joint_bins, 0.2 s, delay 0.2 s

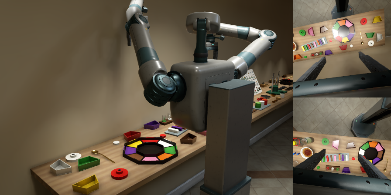R joints 17 112 10 123 -56 100 -146, 340 -474 502, 0 0 -100, 0 100 0, 128. L joints 131 -16 -104 26 131 -114 45, 614 -106 668, 0 0 -100, 0 100 0, 128. Torso joints 860. Base. Camera -680 979 764, 72 -64 -26, -67 -75 -1

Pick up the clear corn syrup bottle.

128 128 128 128 128 128 128 255 132 135 133 150 131 134 143 255 128 128 128 128
